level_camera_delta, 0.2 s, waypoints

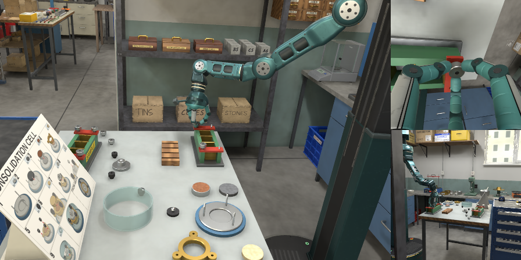R 48 605 1379, 6 98 20, 28 -21 94, 20, tips 0 -17 151, 16 9 151, -17 10 151. Base. Camera 1538, 3 42 91, 100 -7 0

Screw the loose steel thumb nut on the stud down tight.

R501500502501529500485t500516492i477487485m524486484 B500500500
